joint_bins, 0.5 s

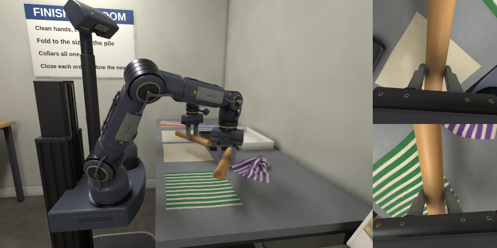R joints 12 27 30 86 -33 79 -37, 490 -210 106, 0 0 -100, 88 -48 0, 37. L joints -20 21 7 99 -21 72 -22, 414 100 107, -1 0 -100, -84 -54 0, 37. Torso joints 369. Base. Camera 247 -870 401, 14 97 -22, 99 -14 1

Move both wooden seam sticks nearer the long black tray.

129 111 143 162 132 119 91 0 150 118 134 134 125 127 45 62 128 128 128 128
